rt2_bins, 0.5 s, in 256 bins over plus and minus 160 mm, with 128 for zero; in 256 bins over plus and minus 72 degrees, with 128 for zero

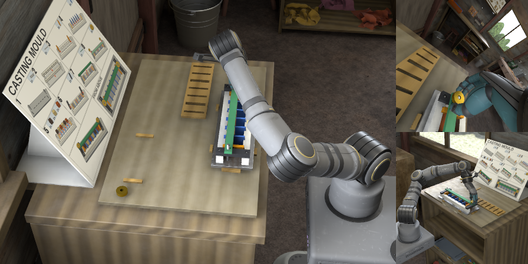R 388 -208 80, 0 -1 -100, -35 -94 1, 25, tips 13 20 104, 21 57 105, 5 59 105. Base. Camera 348 1082 1112, 8 -72 -69, -99 -10 -1

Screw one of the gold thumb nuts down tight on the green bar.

0 128 128 128 128 128 228 140 128 125 128 128 131 128 128 129 128 128 128 128
